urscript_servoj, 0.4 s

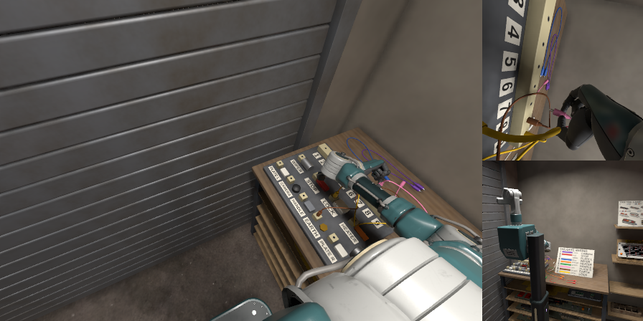R joints -13 53 0 89 -11 -102 38, 247 -633 976, -77 -44 -46, 49 -87 0, 1, tips 18 35 106, 19 56 108, 6 46 63, -10 43 55, -22 42 50. Torso joints 877. Base. Head -25 52. Camera 120 -38 1592, 56 -26 -79, -42 -91 0
servoj([-0.2348, 0.9226, -0.0038, 1.5498, -0.1879, -1.7769, 0.6671])
rq_move(252)
set_thumb([0.018, 0.035, 0.106])
set_index([0.019, 0.056, 0.108])
set_middle([0.006, 0.046, 0.063])
set_ring([-0.010, 0.043, 0.055])
set_little([-0.022, 0.042, 0.050])
set_torso([0.877])
set_base([0.000, 0.000, 0.0000])
set_head([-0.4368, 0.9058])

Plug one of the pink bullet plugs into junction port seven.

servoj([-0.2370, 0.9178, -0.0052, 1.5437, -0.1907, -1.7662, 0.6728])
rq_move(253)
set_thumb([0.020, 0.042, 0.103])
set_index([0.020, 0.048, 0.103])
set_middle([0.006, 0.046, 0.062])
set_ring([-0.011, 0.042, 0.056])
set_base([0.000, 0.000, -0.0002])
set_head([-0.4357, 0.9059])
